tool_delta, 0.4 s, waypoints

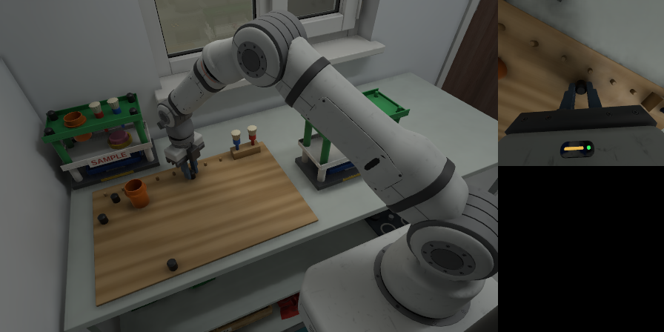R -210 643 658, 0 100 0, 59 0 81, 21. Base. Camera 674, -3 69 72, 100 5 0

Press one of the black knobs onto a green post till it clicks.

R478525369500501504490 B500500500
